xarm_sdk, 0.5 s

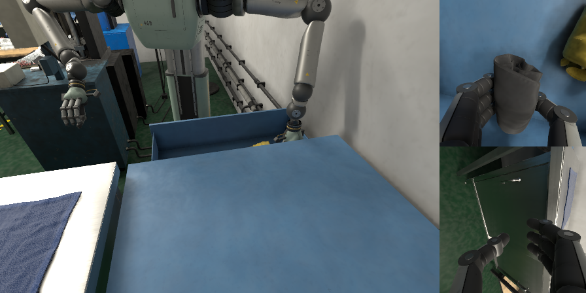R 423 -302 898, 72 26 -64, 61 21 77, 27, tips 0 -14 145, 23 31 147, 0 31 147, -23 31 147. L 252 578 692, 9 6 -99, -85 -51 -10, 27, tips 0 27 145, 23 -16 146, 0 -17 147, -23 -15 146. Base. Camera 1078 415 1378, -77 -15 -62, -18 98 -2
right.set_servo_cartesian([422.6, -302.1, 897.9, 130.1, -0.2, 109.3])
right.set_gripper_position(184)
right.move_thumb(0.0, -14.4, 144.6)
right.move_index(23.0, 30.8, 147.1)
right.move_middle(0.0, 30.5, 146.6)
right.move_ring(-23.0, 30.9, 146.9)
left.set_servo_cartesian([252.1, 577.9, 691.5, -174.1, 0.3, -59.0])
left.set_gripper_position(180)
left.move_thumb(0.0, 27.0, 144.7)
left.move_index(23.0, -16.3, 146.4)
left.move_middle(0.0, -17.4, 146.7)
left.move_ring(-23.0, -15.2, 146.1)
base.move(0.0, 0.0, 0.0)

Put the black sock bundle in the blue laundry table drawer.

right.set_servo_cartesian([422.7, -302.0, 898.2, 130.0, -0.3, 109.3])
right.set_gripper_position(185)
right.move_thumb(0.0, -14.9, 144.6)
right.move_index(23.0, 30.3, 146.9)
right.move_middle(0.0, 30.9, 146.7)
right.move_ring(-23.0, 30.4, 146.7)
left.set_servo_cartesian([244.1, 574.9, 676.2, -178.0, 0.5, -59.0])
left.set_gripper_position(166)
left.move_thumb(0.0, 26.0, 144.5)
left.move_index(23.0, -15.8, 146.3)
left.move_middle(0.0, -15.6, 146.1)
left.move_ring(-23.0, -14.6, 146.0)
